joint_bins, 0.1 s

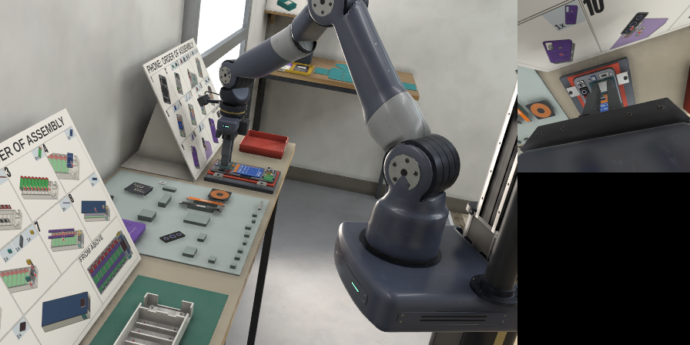R joints 56 50 74 0 55 -35, 356 -430 32, 0 0 -100, -34 -94 0, 14. Torso joints 525. Base. Camera 589 927 584, -21 -90 -39, -98 17 14

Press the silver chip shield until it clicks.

128 129 129 128 127 128 33 128 128 128 128
